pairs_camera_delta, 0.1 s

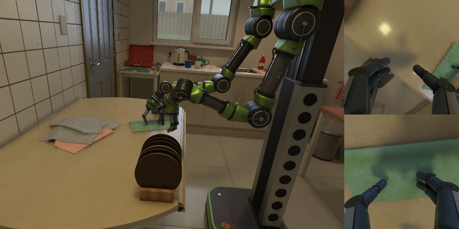R -122 49 1334, -6 93 37, 94 -7 32, 63, tips 0 -41 145, 12 39 147, -12 39 146. L -27 57 1051, -14 88 46, -60 -45 66, 48, tips 0 33 145, 12 -32 147, -12 -32 147. Base. Camera 1342, 6 -93 -36

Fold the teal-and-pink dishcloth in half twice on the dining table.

R: position x=-1 y=+5 z=+2 rotation rx=-0.5 ry=+0.0 rz=-0.1 grip=+1 thumb thumb_x=+0 thumb_y=+0 thumb_z=-1 index index_x=+0 index_y=+0 index_z=-1 middle middle_x=+0 middle_y=+1 middle_z=+0 | L: position x=+0 y=+0 z=+0 grip=+1 thumb thumb_x=+0 thumb_y=+0 thumb_z=+0 index index_x=+0 index_y=+0 index_z=+0 middle middle_x=+0 middle_y=+0 middle_z=+0 | base forward=+0 left=+0 turn_left=+0.0
